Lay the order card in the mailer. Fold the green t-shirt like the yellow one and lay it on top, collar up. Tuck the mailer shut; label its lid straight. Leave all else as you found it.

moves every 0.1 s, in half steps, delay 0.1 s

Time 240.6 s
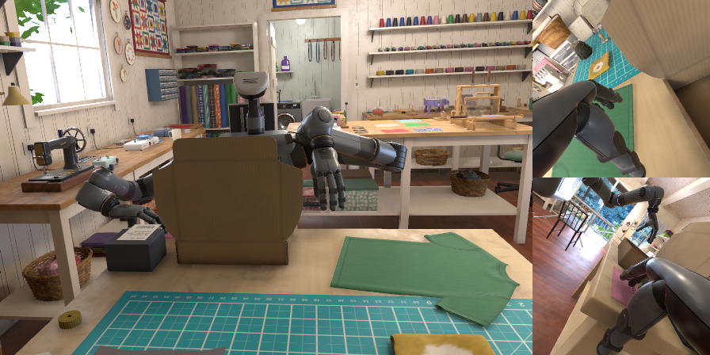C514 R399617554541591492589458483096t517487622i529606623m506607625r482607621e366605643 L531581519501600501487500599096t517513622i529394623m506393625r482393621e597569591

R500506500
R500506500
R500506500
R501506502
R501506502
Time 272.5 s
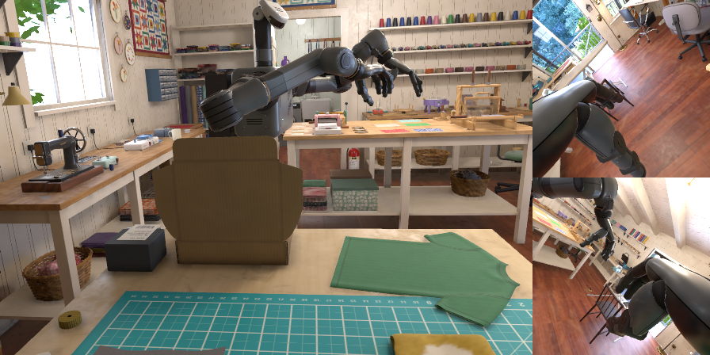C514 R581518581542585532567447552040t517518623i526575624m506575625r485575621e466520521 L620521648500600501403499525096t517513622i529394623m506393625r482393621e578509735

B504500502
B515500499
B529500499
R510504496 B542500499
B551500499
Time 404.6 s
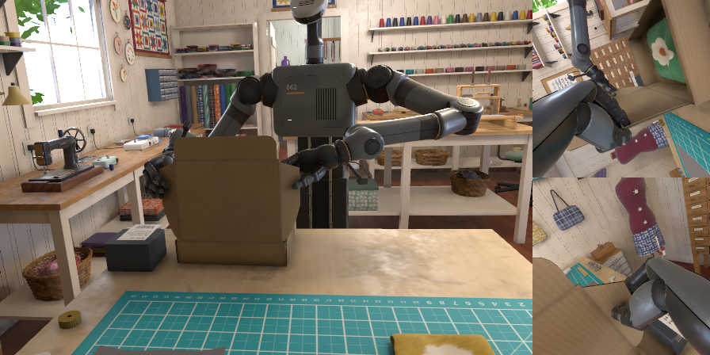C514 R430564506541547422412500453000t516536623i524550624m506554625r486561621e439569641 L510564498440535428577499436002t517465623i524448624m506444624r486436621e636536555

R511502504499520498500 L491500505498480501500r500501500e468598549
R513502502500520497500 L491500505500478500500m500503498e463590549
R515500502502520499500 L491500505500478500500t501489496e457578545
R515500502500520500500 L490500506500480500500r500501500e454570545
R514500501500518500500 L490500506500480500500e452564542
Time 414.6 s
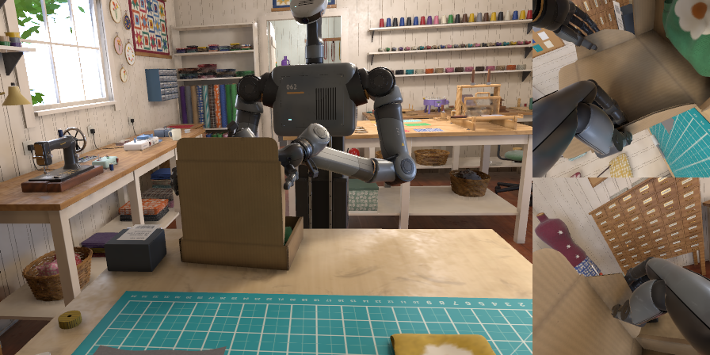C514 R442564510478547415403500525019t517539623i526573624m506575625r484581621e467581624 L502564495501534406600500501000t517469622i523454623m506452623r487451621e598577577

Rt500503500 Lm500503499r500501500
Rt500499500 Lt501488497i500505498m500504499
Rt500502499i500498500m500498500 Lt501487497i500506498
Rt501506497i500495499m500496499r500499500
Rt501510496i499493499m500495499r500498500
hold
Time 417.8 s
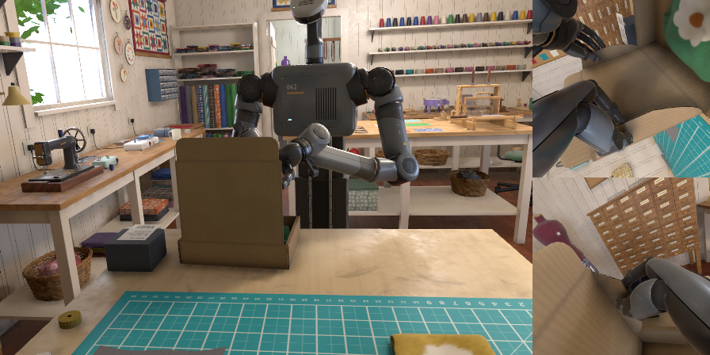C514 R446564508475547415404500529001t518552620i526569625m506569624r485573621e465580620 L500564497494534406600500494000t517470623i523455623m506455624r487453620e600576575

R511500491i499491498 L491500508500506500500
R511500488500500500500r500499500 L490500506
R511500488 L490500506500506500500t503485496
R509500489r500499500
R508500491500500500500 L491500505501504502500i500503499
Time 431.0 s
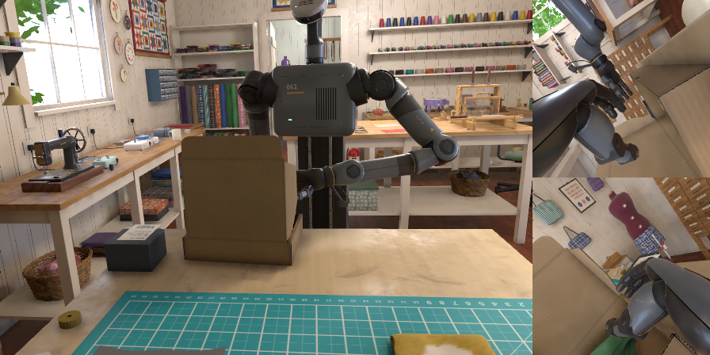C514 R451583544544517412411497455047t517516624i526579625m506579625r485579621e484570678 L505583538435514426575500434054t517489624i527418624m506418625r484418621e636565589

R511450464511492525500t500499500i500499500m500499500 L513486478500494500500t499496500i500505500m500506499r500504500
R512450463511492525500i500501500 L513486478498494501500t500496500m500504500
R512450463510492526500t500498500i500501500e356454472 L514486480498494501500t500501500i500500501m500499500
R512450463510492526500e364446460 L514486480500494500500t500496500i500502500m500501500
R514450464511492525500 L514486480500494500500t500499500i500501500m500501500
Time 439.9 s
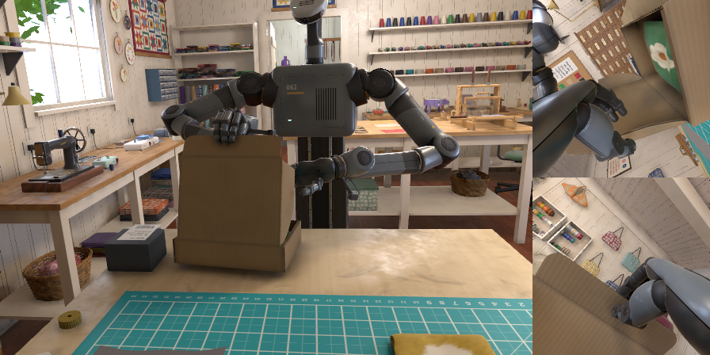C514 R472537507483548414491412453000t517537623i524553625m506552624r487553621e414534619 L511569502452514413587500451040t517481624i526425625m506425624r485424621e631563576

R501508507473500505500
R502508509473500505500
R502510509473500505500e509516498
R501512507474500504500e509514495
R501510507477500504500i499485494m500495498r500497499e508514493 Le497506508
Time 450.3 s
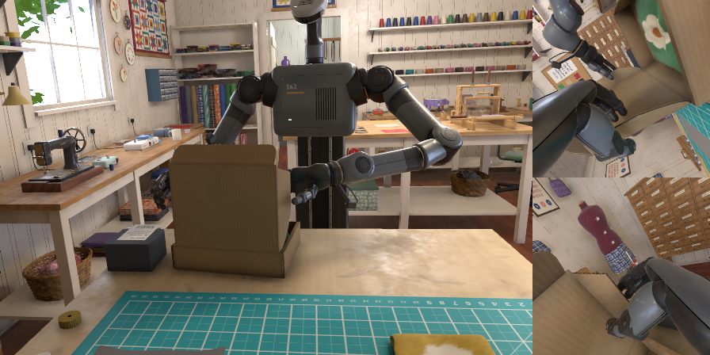C514 R434570502510535407401501490045t517516623i526578624m506578624r485578621e441571635 L505570486448514416585500448040t517481624i526425625m506425624r485424621e625555560

hold
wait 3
R501502502
hold
hold
hold
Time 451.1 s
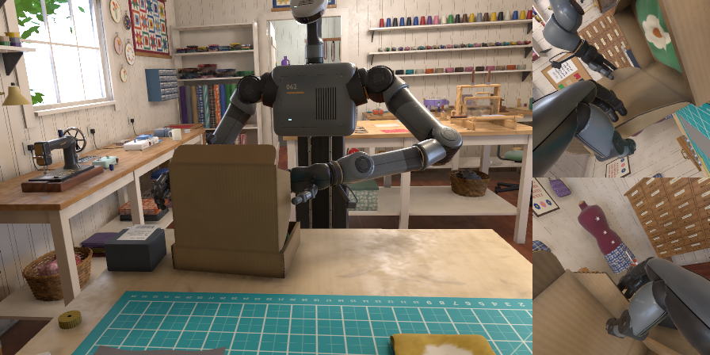C514 R435570502510535407401501490045t517516623i526578624m506578624r485578621e441571635 L505570486448514416585500448040t517481624i526425625m506425624r485424621e625555560

Rt500505500i500496500m500496500r500495500 Lt500495500i499505500m500505500r500505500
hold
Ri500495500m500496500r500495500 Lt500495500i499506500m500505500r500505500
Rt500504500i500496500m500496500r500495500 Lt500496500i499506500m500505500r500505500
Ri500496500m500496500r500495500 Lt500496500i499506500m500505500r500505500
Rt500503500i500496500m500496500r500495500 Lt500496500i499506500m500505500r500505500
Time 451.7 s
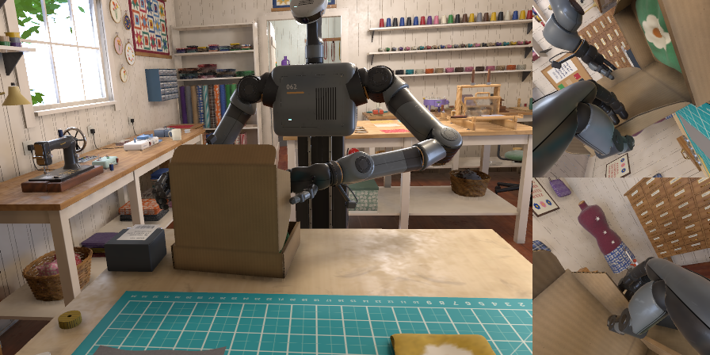C514 R435570502510535407401501490034t517522623i526572624m506572624r485571621e441571635 L505570486448514416585500448026t517475624i525433625m506432624r485431621e625555560

Rt500503500i500496500m500496500r500495500 Lt500496500i499506500m500505500r500506500
Rt500503500i500496500m500496500r500495500 Lt500496500i499506500m500505500r500505500
Rt500504500i500496500m500496500r500495500 Lt500495500i499506500m500505500r500506500
Rt500504500i500496500m500496500r500495500 Lt500495500i499506500m500505500r501506500
Rt500504500i500496500m500496500r500495500 Lt500495500i499507500m500505500r501506500
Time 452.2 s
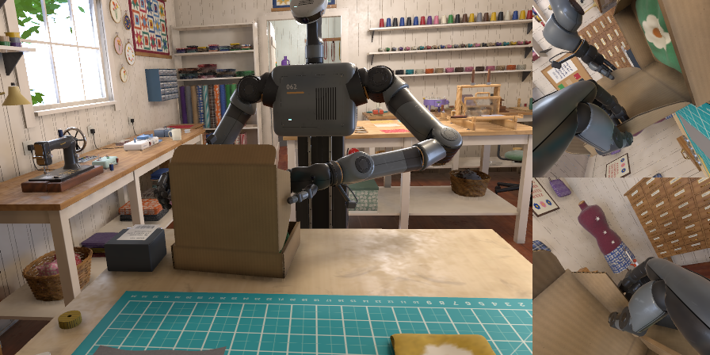C514 R435570502510535407401501490023t517526623i525566624m506566624r486563621e441571635 L505570486448514416585500448012t517469624i524442625m506440625r486440621e625555560

Rt500504500i500496500m500496500r500495500 Lt500495500i499506499m500505500r501506500
Rt500504500i500496500m500496500r500495500 Lt500495500m500505500r501506500
Rt500504500i500496500m500496500r500495500 Lt500499500m500505500
Rt500504500i500496500m500496500r500495500 Lt500495498i500504499m500500499r500506499
Rt500504500i500495500m500496500r500500499 Lt501487495i499508497m500501498r500503499
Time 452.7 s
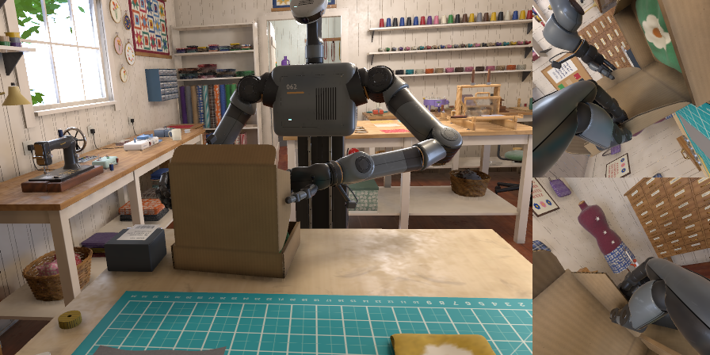C514 R435570502510535407401501490011t517532623i525560625m506560624r487556621e441571635 L505570486448514416585500448001t517465624i524448625m506447625r487448622e625555560

Rt500504500i500495500m500496500 Lt502479492i499511496m500503498r500504498
Rt500504500i500495500m500496500r500502500 Lt503478491i499511495m500504498r500504498
Rt500504500i500495500m500496500 Lt503479492i499512495
Rt500504500i500499500m500495500
Rt500503499i500497499m500499500r500499500
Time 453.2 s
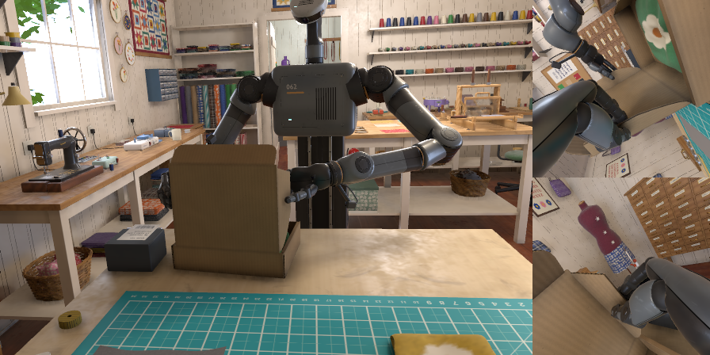C514 R435570502510535407401501490001t517537624i524554625m506554625r487557621e441571635 L505570486448514416585500448000t516463623i524449624m506448623r487448621e625555559

Rt501511496i499494497m500498498r500498499
Rt502518493i499489496m500496497r500497499
Rt502520492i499488495m500494497r500497499
hold
Ri499488495
Rm500494497
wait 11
R504500502 L498500504498498501500
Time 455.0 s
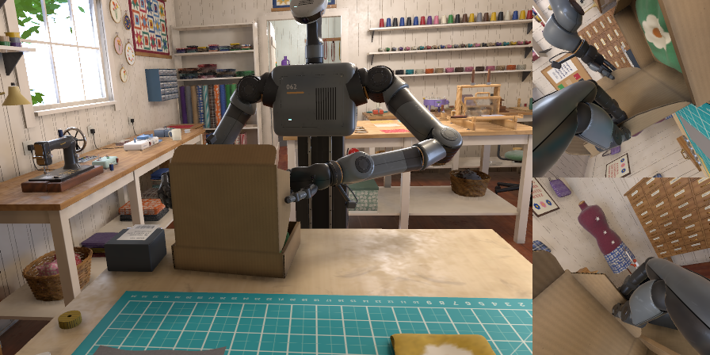C514 R435570502510535407401500490000t517539623i524553625m506554624r487555620e441571635 L505570486448514416585500448000t516463623i524449625m506448623r487448621e625555559

R507500502498502501500 L495500507498496501500
R508498503 L492500512500494500500
R511498504500504500500 L492500515501492502500
R514498504500504500500 L492500515501490502500
R515498502500504500500 L489500515500490500500t504480493
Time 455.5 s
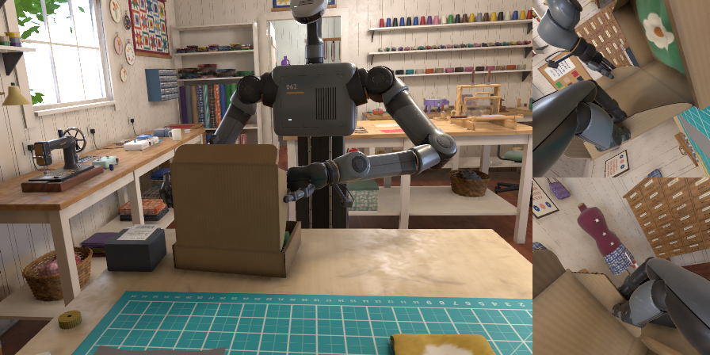C514 R436570503508534406400500492000t517539623i524553625m506554624r487554620e443572635 L504570488452514414587500451000t516463623i524449625m506448623r487449621e622561564

R515498502500504500500t504519493 L488502516498490501500
R515498502 L489502515498488501500
R515500502498502501500 L490502516500490500500
R514502504 L492502518500494500500
R511502506 L495504518498496501500
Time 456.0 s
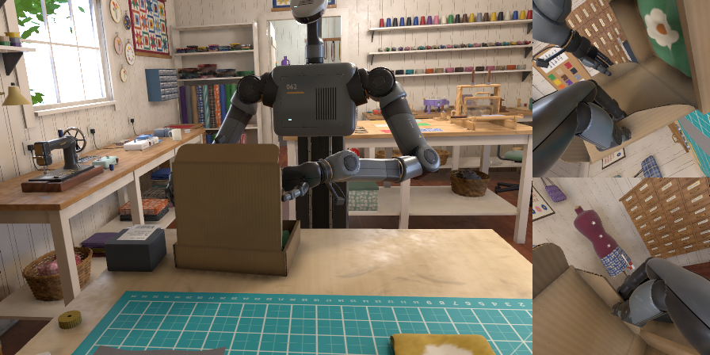C514 R439570504503534406400499496000t518539623i524555625m506554624r487553620e445574634 L502570491461514409592500461000t517463623i524449625m506448623r487449621e614572574

R511502509 L496506517
R509504511 L496508517
R508504509499496498500e493496514 L497508518500500500500
R508504509 L497508518
R508506509500496500500 L497508518501500502500
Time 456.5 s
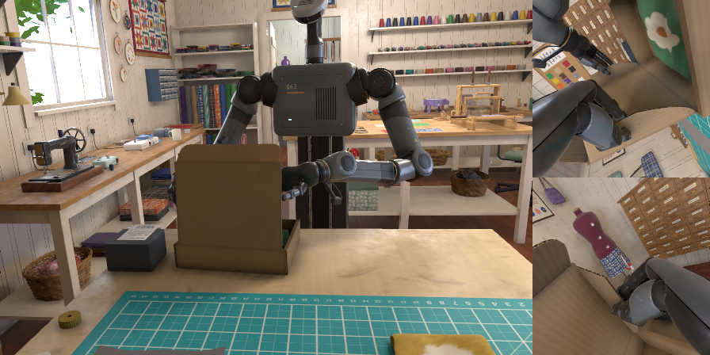C514 R440571506503533406400499497000t518540623i524555625m506554624r487553620e446574637 L503571494464512408593500463000t516464624i524449625m506448623r487449621e612575580

R508506509500496500500 L497510518
R506506510e513506518 L499510517498502501500
R506506510499494498500t502518492r500499500e520510520 L499510517
R506506510i499485494e519508518 L497508518500500500500
R506506510500496500500 L497510518
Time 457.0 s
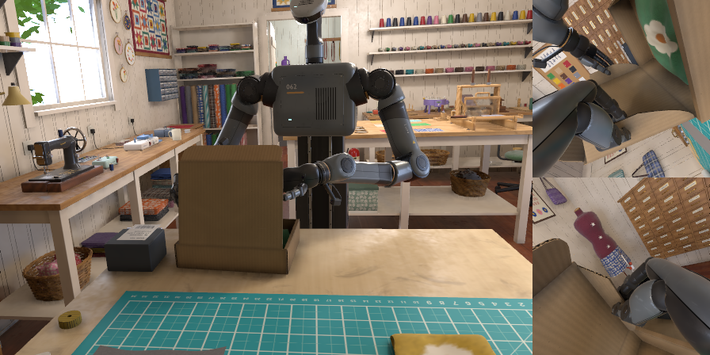C514 R440572509505532405400500495000t518540623i524555625m506554624r487553620e448575641 L503572498464510407593500464000t516464624i524449625m506448623r487450621e612577585

R508504509 L498508515
R507504508 L498508513501502502500t506479492r500502499
R505504503500496500500 L496508511
L497506508
hold
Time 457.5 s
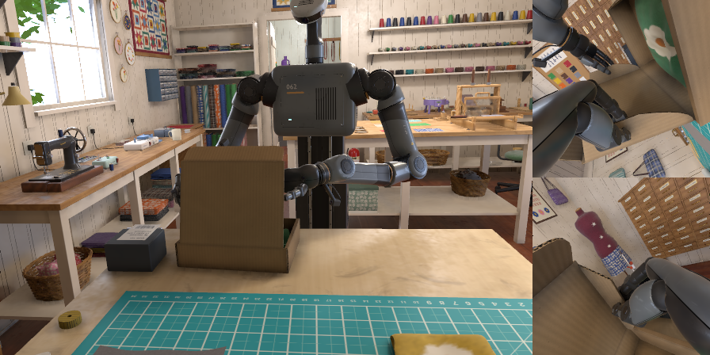C514 R441573512506532405400499494000t517539623i524555625m506554624r487553620e449575645 L504573501465509407594501465000t516464624i524449625m506448623r487450621e611578589

hold
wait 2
R507504502 L497508508
R507508505500496500500 L498512513500502500500
R506510510499496498500 L499516517
R506514513499494498500e516504521 L500518521
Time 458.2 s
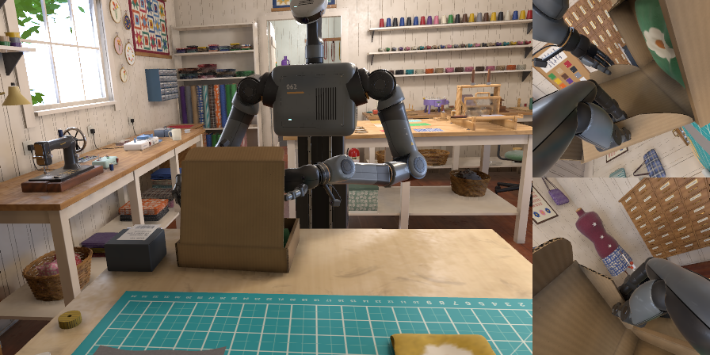C514 R441574513506531405400499493000t517539623i524555625m506554624r487552620e450575646 L504573502465509407594500465000t516464624i524449625m506448623r487450621e612578591

R506514513499494498500e523506523 L499520523500502500500
R506514513499494498500e523506523 L499520523
R506514513e520504523 L499520523500500500500t507478492m500501500r500501500
R506514513500494500500e521504521 L499520523500500500500
R505514514499494498500e523502523 L499520523500502500500
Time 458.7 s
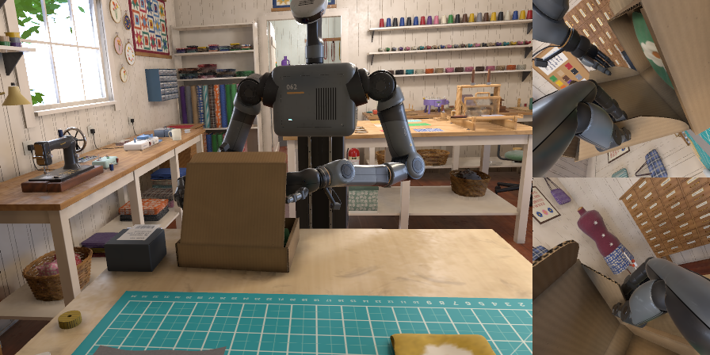C514 R441577517509529405400500490000t517539623i524555625m506554624r487553620e455576652 L505577507465507407594500465000t516464624i524449625m506449623r487450621e612580597

R505514514499494498500t502517493r500499500e524502521 L500520521500502500500
R506514513497494500500e524502521 L500520521500502500500
R506514513e524502519 L500522521500502500500
R506516513499494498500e524502519 L499522523497502500500
R506516513e526502517 L499524523
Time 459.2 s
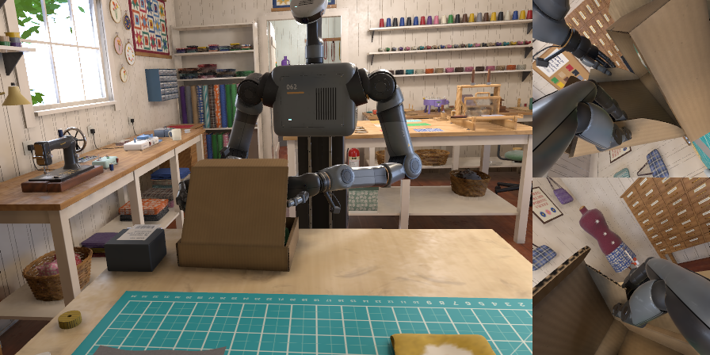C514 R442580521513527405401500487000t517539623i524555625m506554625r487552620e461577657 L505580511465505406594500465000t517464624i524449625m506449623r487450621e612580603

R505516514500494500500e527502516 L499524520500500500500r500502499
R505516512498494501500e529502515 L499524520500500500500
R505516512497494500500e529502512 L499522520498502501500
R505518512e532500512 L499524520498502501500
R504516510499496498500e532502509 L500522518
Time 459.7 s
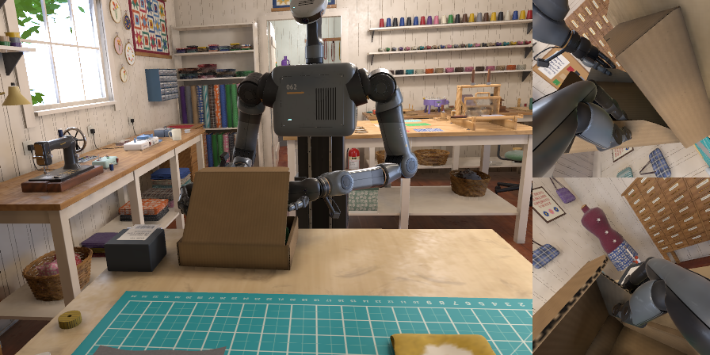C514 R442585525516526405401500484000t516539623i524555625m506554625r487552620e470578662 L506585516466502406594500466000t517464624i524449625m506449623r487451620e611581610

R504516510500494500500e529502509 L499522517500502500500
R504514507t504517493i499485493r500499500e519500507 L498520513
R505510506500496500500e507498508 L498516510
Re495496507 L497512508502500499500
hold
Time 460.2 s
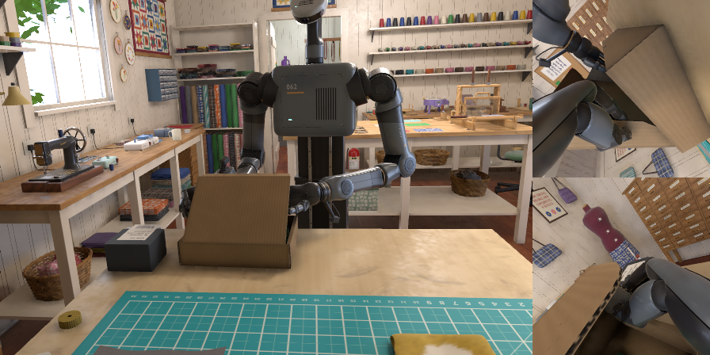C514 R442588527518524405402500482000t516540623i524555625m506555625r487551620e478578663 L506588519465500406594500465000t517464624i524449625m506449623r487451620e611581614

R504502499
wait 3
Lt503486495i499509496r500501500
Lt501497499i500502499r500501500
Rt505516494i499484494m500492496r500499500 Lt500501500i500499500m500499500r500499500
Lt501501500i500498500m500498500r500498500
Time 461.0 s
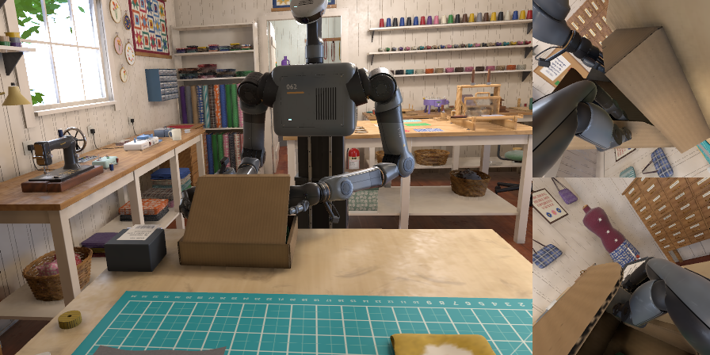C514 R442588528518523404402500482000t516540623i524555625m506555625r487551620e478578663 L506589519466500406594500466000t517465624i524448625m506449623r487451621e610580615

R504504499 Lt501501500i500498500m500497500r500497500
Lt501501499i500497500m500497500r500497500
Lt500505499i501491500m500492501r499492500
Lt500510499i501485500m500487501r499487500
Lt500516499i502483500m500482501r498483500
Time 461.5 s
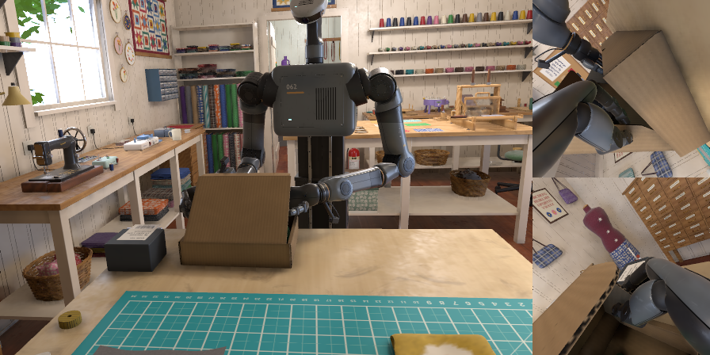C514 R442588528518524404402500481000t518539623i524554625m506555625r487550620e478578663 L506589520465501406594500465009t517470624i524444625m506444623r487447620e610580615

Lt500518499i501485500m500485501r498482501
Lt500514499m500490501r499489500
Lt500503500r499493500
Lt500495501
Lt500493501
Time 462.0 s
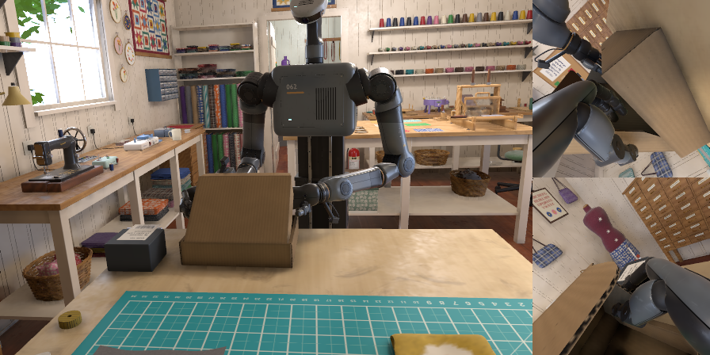C514 R443588528518524405402500481000t518539623i524554625m506554624r487550620e477578663 L506589520465501406594500465049t517490623i526424625m506425625r485426621e610580615

hold
hold
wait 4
L501500502
L505500512
L508500525
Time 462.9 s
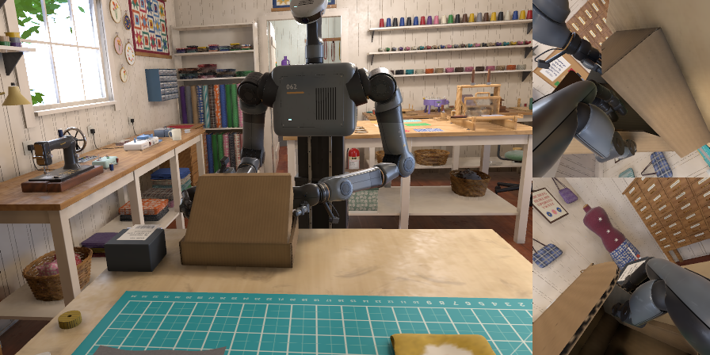C514 R443588528518524405402500481000t518539623i524554625m506554624r487550620e477578663 L506589520465501406594500465042t517483624i526424625m506424625r485424621e610580615

Rt502517494i499485493r500499500 L513500536503500500500
L517500544
L521498548504500499500
L524498546504500499500
L527496540506498498500
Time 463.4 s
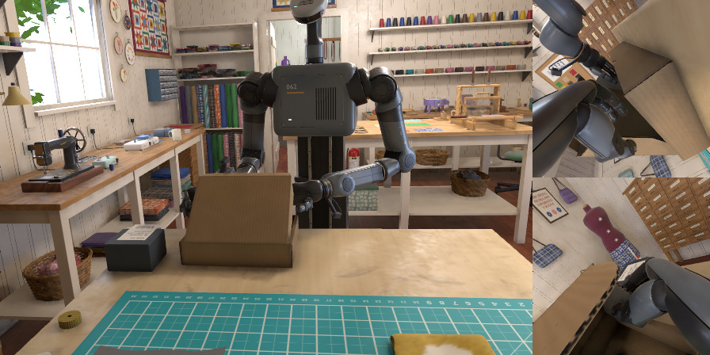C514 R443588528518524405402500481000t517539623i524554625m506554624r487549620e477578663 L510589530465503406594500465042t517483624i526424625m506424625r485424621e614578624

L535494533507498496500
L541490523512496495500e535478522
L546488510514492495500e537478512
L547486496517490495500e535480501
L543484486520488496500
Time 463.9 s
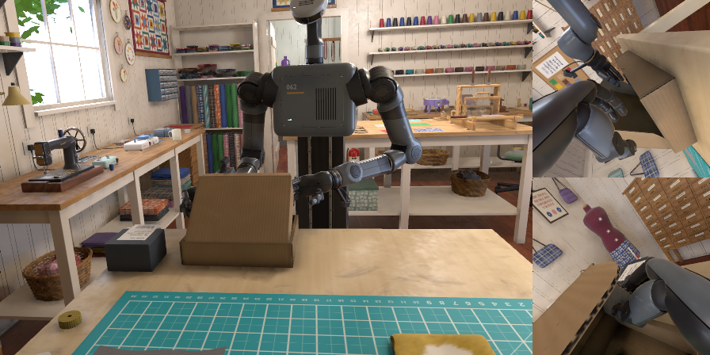C514 R443588528518524405402500481000t517539623i524554625m506554624r487549620e477578663 L520587538469513406595500469042t517483624i526424625m506424625r485424621e623572632

L538480480520486496500
L531474478520484496500
L517470477521482497500
L504470478521480500500
L494468478521480500500
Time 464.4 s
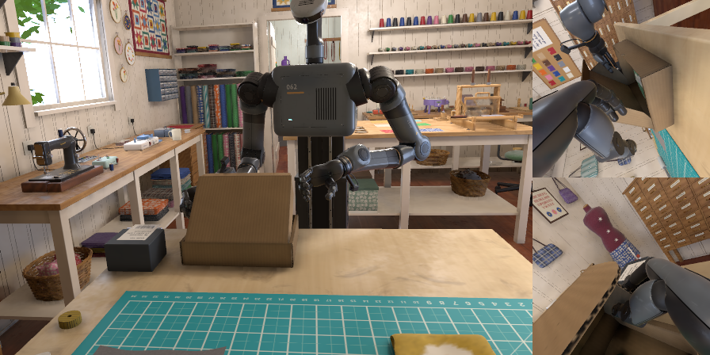C514 R443588528518524405402500481000t517539623i524554625m506554624r487549620e477578663 L529582533482532407598501482042t517483624i526424625m506424625r485424621e628570628

L490466477520480501500
L489466475520480501500
L489466478520480501500
L489468478520482501500
L490472479517484501500
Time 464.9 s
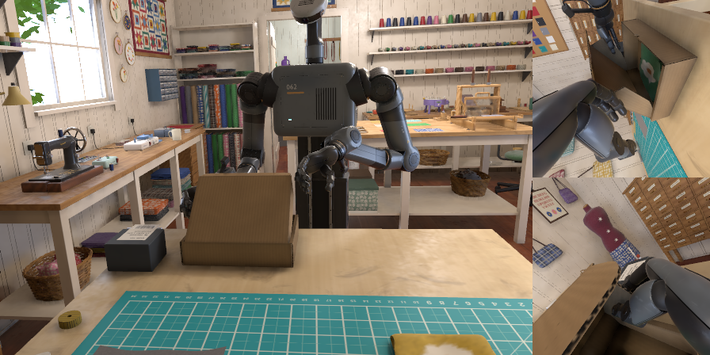C514 R443588528518524405402500481000t517539623i524554625m506554624r487549620e477578663 L528574527499549413600504501042t517483624i526424625m506424625r485424621e615578621

L492478485513486502500
L495486491510490502500
L498492494
hold
hold
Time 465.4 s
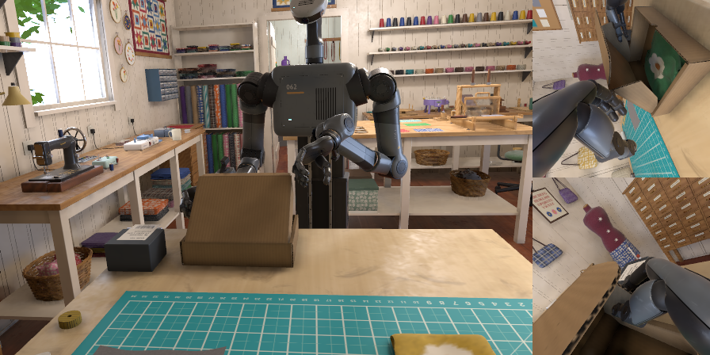C514 R443588528518524405402500481000t517539623i524554625m506554624r487549620e477578663 L527569524507558419599505512042t517483624i526424625m506424625r485424621e604582615

L499500498i500499500m500499500r500499500
L495492497504494502500t500504500i500496500m500496500r500496500e487504485
L488482495510490502500e471506467
L482470492514486504500e457508448
L478464490518482505500e446504433
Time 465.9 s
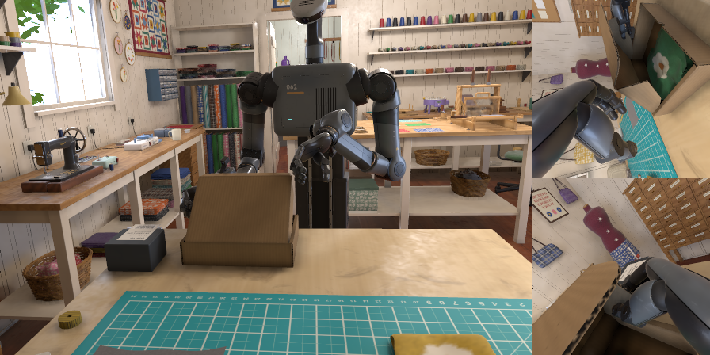C514 R443588528518524405402500481000t517539623i524554625m506554624r487549620e477578663 L525566523510562422598506517049t517486624i526421625m506421625r485421621e601583611

L474464491522480507500e442500428
L469466492522480507500e442494428
L465472496521480508500e446490435
L463480500521480508500e450488443
L459486504521482508500e452484449
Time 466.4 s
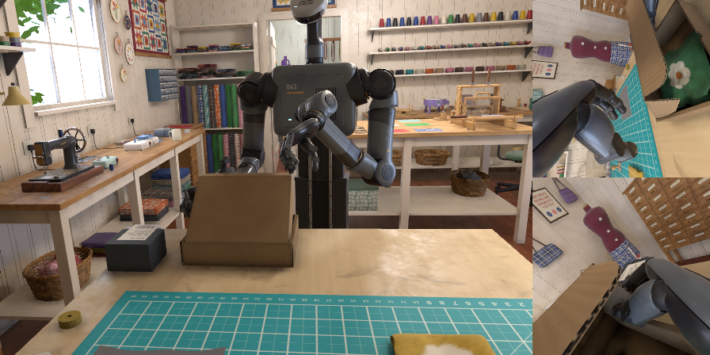C514 R443588528518524405402500481000t517539623i524554625m506554624r487549620e477578663 L518558522518577438593507536050t517487624i527420625m506420625r484420621e587582593

L457488506521482508500e454482453
L457488506521482508500e455480457
L457490506522482510500e456478462
L456490507522482510500e458478465
L456492507521482508500e461476468
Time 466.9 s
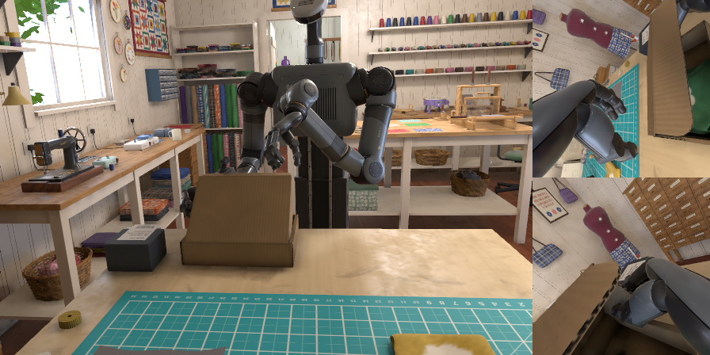C514 R443588528518524405402500481000t517539623i524554625m506554624r487549620e477578663 L506556524520589458585506553050t517487624i527420625m506420625r484420621e574577581

L458496507521482508500e465476472
L461498510519480510500e470478475
L464502510519480510500e474480480
L465506512519480507500e477482483
L468508512519480507500e478482484
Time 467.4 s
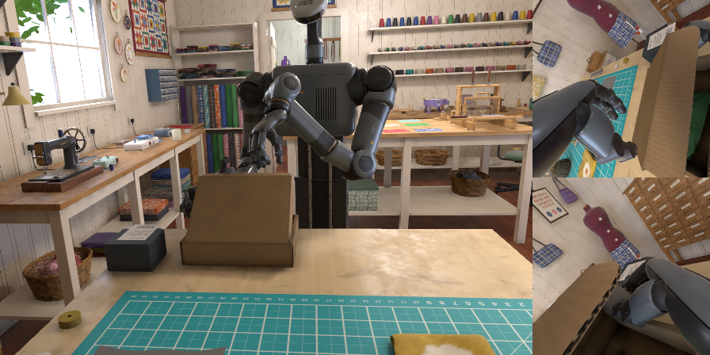C514 R443588528518524405402500481000t517539623i524554625m506554624r487549620e477578663 L495556528519596479573501568050t517487624i527420625m506420625r484420621e565571573

L468508512519480507500e480484486
L468508512519480507500e481484487
L468510512519478507500e482484489
L468512512521478508500e484486490
L468514512519480507500e486488491
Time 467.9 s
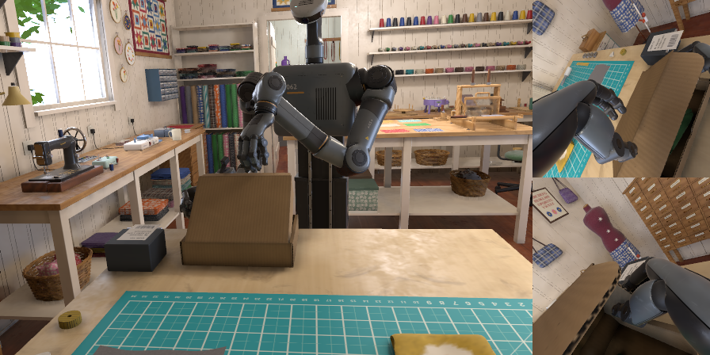C514 R443588528518524405402500481000t517539623i524554625m506554624r487549620e477578663 L487558532515599501558491581050t517487624i527420625m506420625r484420621e560566569

L468522509517482507500e493490492
L470530508514486507500e501494492
L478530506508492503500e506498492
L487522503504496502500e506500492
L494510500501498502500
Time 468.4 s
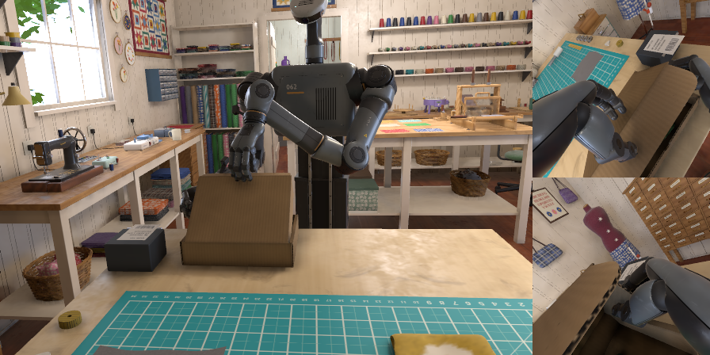C514 R443588528518524405402500481000t517539623i524554625m506554624r487549620e477578663 L479565534509599514548483586050t517487624i527420625m506420625r484420621e558564567

L499504498
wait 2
Rt503513495i499489495m500494497r500499500 L500500500
Rt501504499i500496499m500498499
Rt500499500i500501500m500501500r500501500
Rt500499500i500501500r500502500
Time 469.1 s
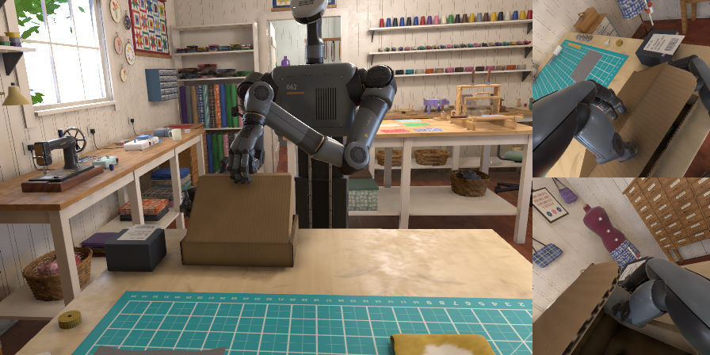C514 R443588528518524405402500481000t517538623i524555625m506555625r487548620e477578663 L479566535509599515548483586050t517487624i527420625m506420625r484420621e559564566

Rt500498500i500502500m500502500r500503500
Rt500498500i500502500m500502500r500504500
Rt500494500i501507500m500506500r499508500
Rt500487500i501512500m500511500r499513500
Ri501510500
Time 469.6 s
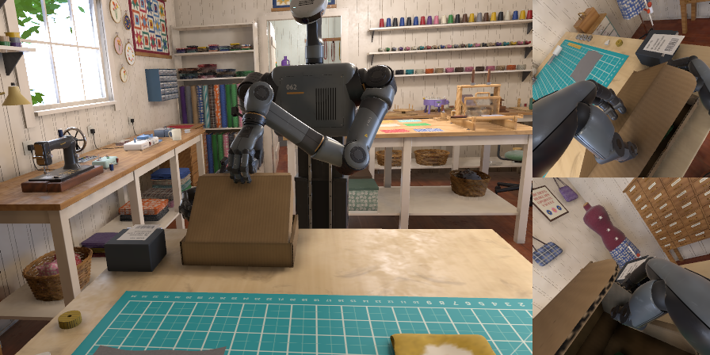C514 R443588528519524405402500480010t517533624i525560625m506560625r487555620e476578664 L479565534509599515548483586050t517487624i527420625m506420625r484420621e558564566

Rt500494500r499510501
Lt499499500
Rr500504501
hold
hold
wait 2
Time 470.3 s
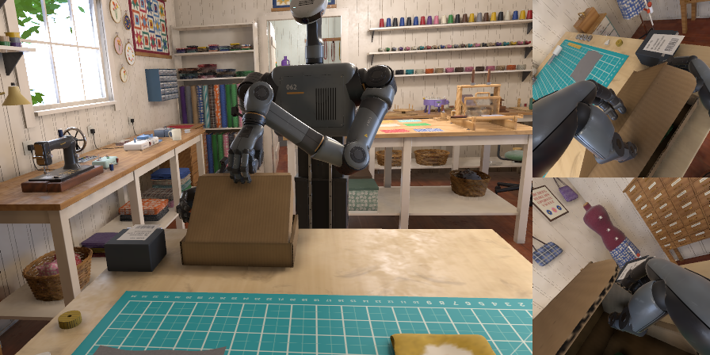C514 R443588528519524405402500480027t517525624i525568625m506568625r486568621e476578664 L479565535509599515548483586050t517487624i527420625m506420625r484420621e558564566

R500500503 Lt500499500
R499500514
R497500530
R490500543503498500500
R481500551506496500500e510478542
R464494544506496500500e486478539
